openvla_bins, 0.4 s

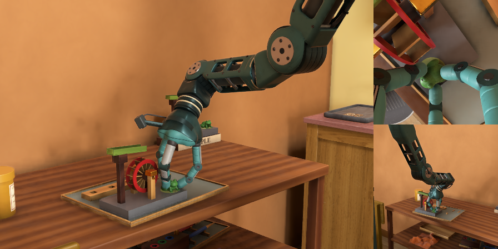R -36 124 1182, -21 96 19, 37 -11 92, 23, tips 0 -22 152, 14 8 149, -19 11 152. Camera 412, 0 -98 -21

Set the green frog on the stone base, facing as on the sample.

128 128 128 128 128 128 49 128 128 128 130 129 129 127 128 128
